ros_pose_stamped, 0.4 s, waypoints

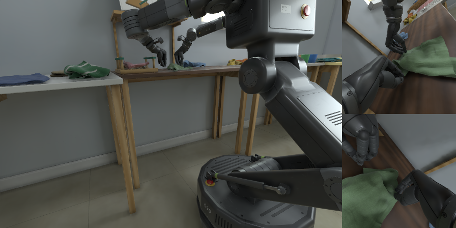R 673 52 808, 0 0 -100, 94 35 -1, 0, tips 14 35 124, 18 50 125, 5 49 126, -13 47 121, -27 49 109. L 636 190 817, 14 -23 -96, -49 83 -27, 0, tips 15 -41 124, 21 -51 126, 4 -51 125, -12 -51 122, -28 -53 109. Base. Camera -452 625 848, 87 -38 -32, -41 -91 -3
right_pose: {position: {x: 0.6732, y: 0.0519, z: 0.8079}, orientation: {x: -0.570, y: -0.822, z: 0.003, w: 0.001}}
right_gripper: {position: 0.0000}
right_thumb: {thumb_x: 0.0144, thumb_y: 0.0347, thumb_z: 0.1241}
right_index: {index_x: 0.0182, index_y: 0.0496, index_z: 0.1251}
right_middle: {middle_x: 0.0045, middle_y: 0.0490, middle_z: 0.1260}
right_ring: {ring_x: -0.0128, ring_y: 0.0471, ring_z: 0.1212}
right_little: {little_x: -0.0272, little_y: 0.0487, little_z: 0.1094}
left_pose: {position: {x: 0.6359, y: 0.1900, z: 0.8172}, orientation: {x: -0.259, y: 0.956, z: -0.133, w: 0.039}}
left_gripper: {position: 0.0000}
left_thumb: {thumb_x: 0.0147, thumb_y: -0.0415, thumb_z: 0.1243}
left_index: {index_x: 0.0213, index_y: -0.0513, index_z: 0.1259}
left_middle: {middle_x: 0.0039, middle_y: -0.0506, middle_z: 0.1252}
left_ring: {ring_x: -0.0122, ring_y: -0.0513, ring_z: 0.1218}
left_little: {little_x: -0.0279, little_y: -0.0529, little_z: 0.1093}
base: {forward: 0.0000, left: 0.0000, turn_left: 0.000}

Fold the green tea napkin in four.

right_pose: {position: {x: 0.6727, y: 0.0519, z: 0.8098}, orientation: {x: -0.570, y: -0.822, z: 0.003, w: 0.001}}
right_thumb: {thumb_x: 0.0171, thumb_y: 0.0568, thumb_z: 0.1156}
right_index: {index_x: 0.0192, index_y: 0.0367, index_z: 0.1202}
right_middle: {middle_x: 0.0048, middle_y: 0.0417, middle_z: 0.1223}
right_ring: {ring_x: -0.0128, ring_y: 0.0470, ring_z: 0.1212}
right_little: {little_x: -0.0271, little_y: 0.0487, little_z: 0.1094}
left_pose: {position: {x: 0.6355, y: 0.1900, z: 0.8170}, orientation: {x: -0.259, y: 0.956, z: -0.133, w: 0.039}}
left_gripper: {position: 0.0001}
left_thumb: {thumb_x: 0.0159, thumb_y: -0.0453, thumb_z: 0.1233}
left_index: {index_x: 0.0210, index_y: -0.0482, index_z: 0.1248}
left_middle: {middle_x: 0.0040, middle_y: -0.0509, middle_z: 0.1244}
left_ring: {ring_x: -0.0122, ring_y: -0.0520, ring_z: 0.1218}
left_little: {little_x: -0.0277, little_y: -0.0531, little_z: 0.1093}
base: {forward: 0.0001, left: 0.0001, turn_left: 0.000}
